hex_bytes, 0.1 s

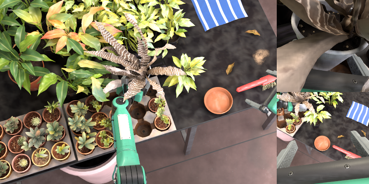R 342 1375 550, -49 66 57, 60 -23 77, 110. L -80 1788 771, 34 44 83, 93 -1 -38, 96. Camera 1865, -4 93 37, 100 5 0

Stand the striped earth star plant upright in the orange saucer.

800800800800800800000800800800800800800209
